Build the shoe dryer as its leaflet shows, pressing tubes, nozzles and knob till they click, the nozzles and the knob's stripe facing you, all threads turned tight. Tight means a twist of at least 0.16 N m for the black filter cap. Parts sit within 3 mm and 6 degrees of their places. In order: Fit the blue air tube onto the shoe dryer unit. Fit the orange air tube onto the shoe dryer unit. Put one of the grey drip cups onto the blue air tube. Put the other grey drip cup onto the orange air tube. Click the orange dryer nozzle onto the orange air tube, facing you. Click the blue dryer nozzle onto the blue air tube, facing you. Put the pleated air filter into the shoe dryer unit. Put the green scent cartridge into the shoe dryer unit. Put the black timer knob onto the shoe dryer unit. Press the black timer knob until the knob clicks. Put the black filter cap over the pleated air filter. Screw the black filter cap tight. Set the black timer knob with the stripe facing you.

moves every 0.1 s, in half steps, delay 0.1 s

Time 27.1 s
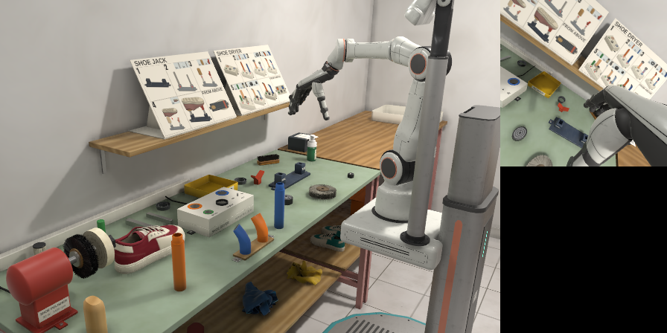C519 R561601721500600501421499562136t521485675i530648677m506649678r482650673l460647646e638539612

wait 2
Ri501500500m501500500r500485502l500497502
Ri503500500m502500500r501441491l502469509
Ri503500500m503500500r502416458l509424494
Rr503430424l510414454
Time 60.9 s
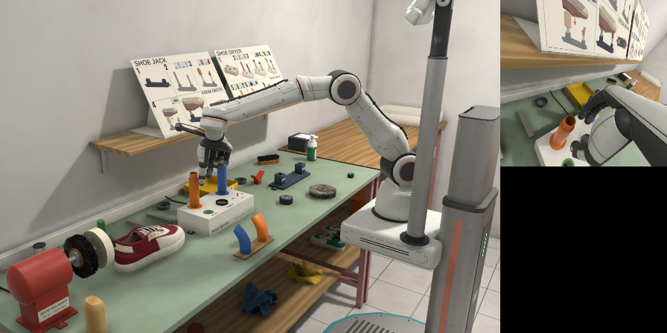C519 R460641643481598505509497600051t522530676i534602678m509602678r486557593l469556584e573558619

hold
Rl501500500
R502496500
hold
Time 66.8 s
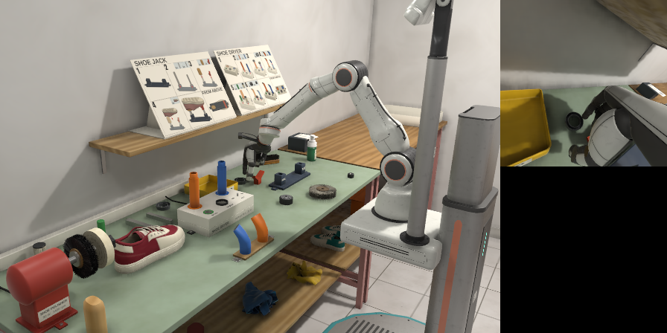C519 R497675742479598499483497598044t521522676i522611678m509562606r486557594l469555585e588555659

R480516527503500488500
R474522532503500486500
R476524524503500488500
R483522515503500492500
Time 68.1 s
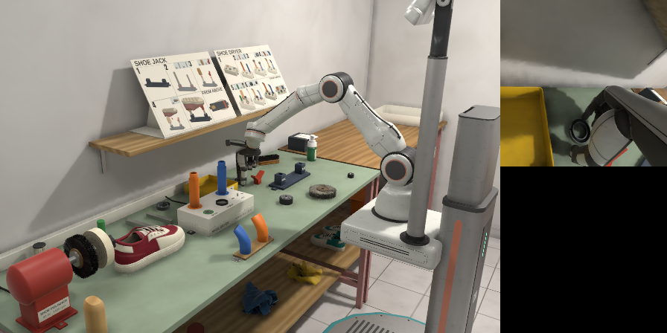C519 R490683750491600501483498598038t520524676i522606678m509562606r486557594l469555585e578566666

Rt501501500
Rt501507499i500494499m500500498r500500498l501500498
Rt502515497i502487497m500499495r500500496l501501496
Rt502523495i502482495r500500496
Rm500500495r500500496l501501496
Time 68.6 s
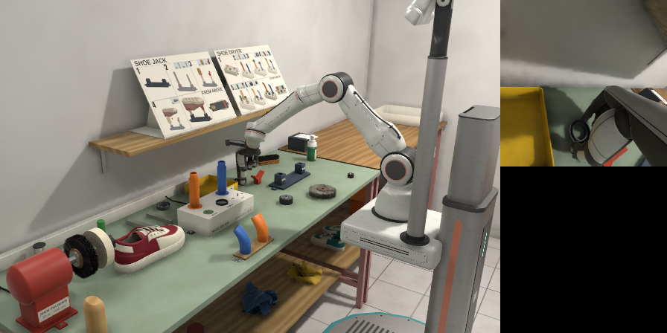C519 R490683750491600501483498598030t521529677i522599678m509562603r486557592l470556583e578566666

Rt502524495i502480495m500500495r500500496l501501496
Rr500500496
Rm500500496r500501496l500501497
Rm500500496r500501496l500501497
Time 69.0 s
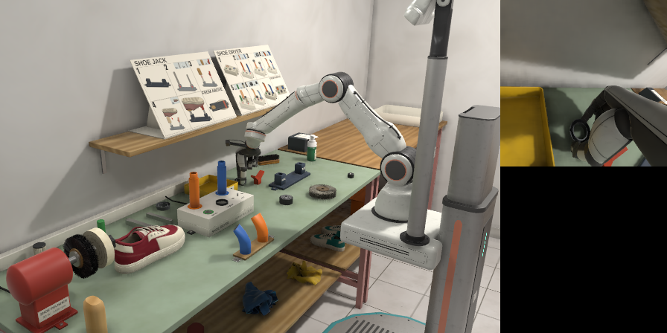C519 R490683750491600501483498598029t521530676i521599678m509561597r486557587l470557578e578566666

R502496500
R502478500m500500496r500501496l500501497
R500462498508500501500
R498456496516496501500i503479495m500501497r499501497l500501497
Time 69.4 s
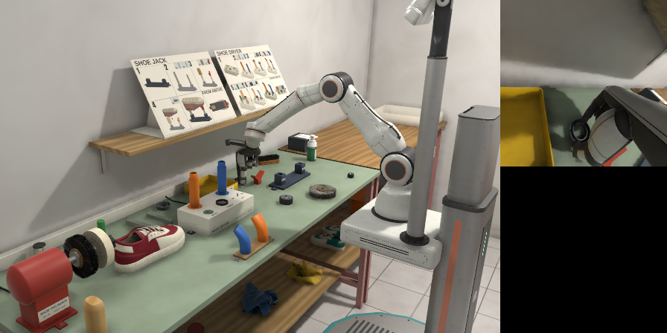C519 R490682750491600501483498598028t521530676i521599678m509562593r486558583l470558575e578565665

R496460494524494502500
R495466490530494502500t501523495m500502499r499502499
R493468482528492504500
R498470474522492503500
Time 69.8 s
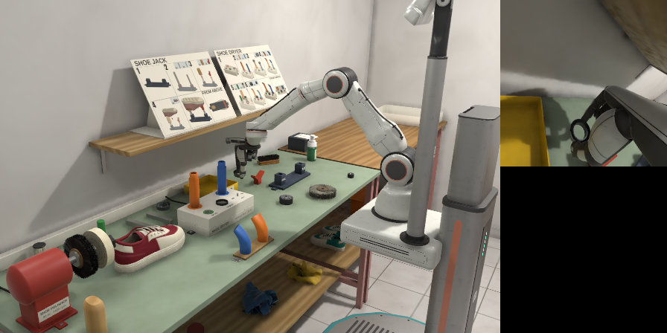C519 R489673750490598517479481596029t521530676i521599678m509563590r486559580l469559572e580561660

R507466458r500502499
R518462437496500500500
R527464422484502499500
R534476412474504496500
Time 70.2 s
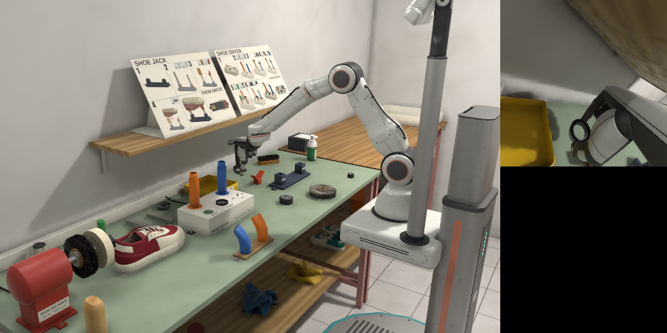C519 R490666741487596525476473593030t521530676i521599678m509564589r486561579l469559572e585555653

R538496406472506494500
R540514404476506494500
R538530404480504497500
R538542408486504497500
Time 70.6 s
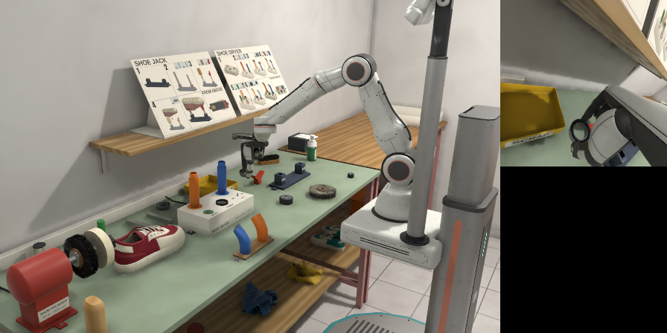C519 R498664720490599509480489597030t521530676i521599678m509564589r486561579l469559572e593548645

R538550414490504497500
R533556422492502497500
R526552442494502498500
R516540465
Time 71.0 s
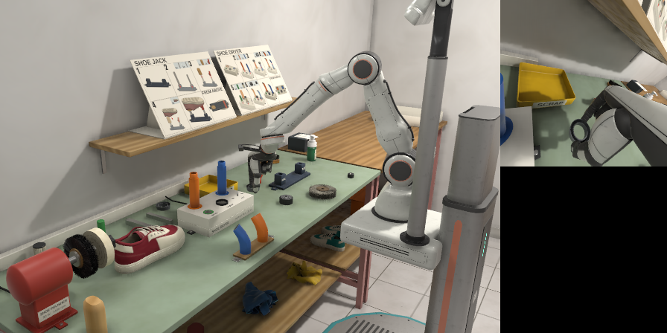C519 R505675701490599503482495598030t521530676i521599678m509564589r486561579l469559572e595546640

R509524485
hold
hold
R502498500498500500500
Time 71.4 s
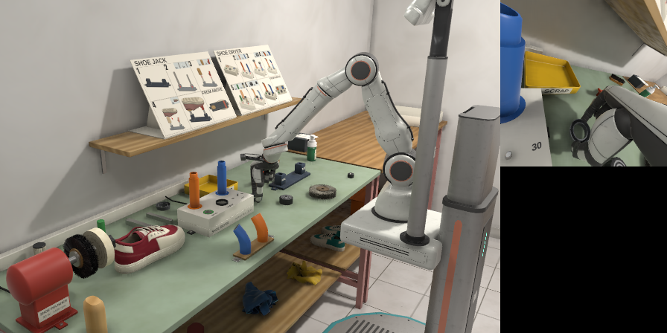C519 R507681696491600502483496598030t521530676i521599678m509564589r486561579l469559572e593547639

hold
hold
hold
hold
R502500500
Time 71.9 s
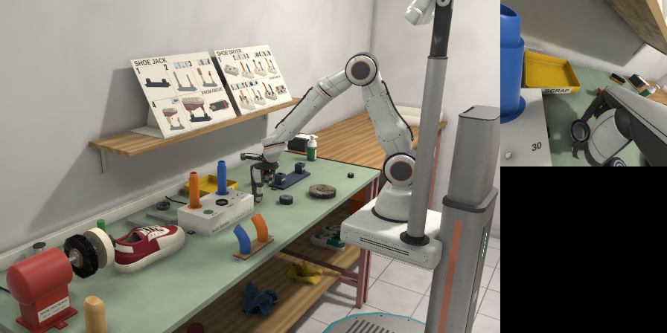C519 R507681696491600501483497599030t521530676i521599678m509564589r486561579l469559572e593547640

R502504500500500502500
R502508500
R502508500
R502508500
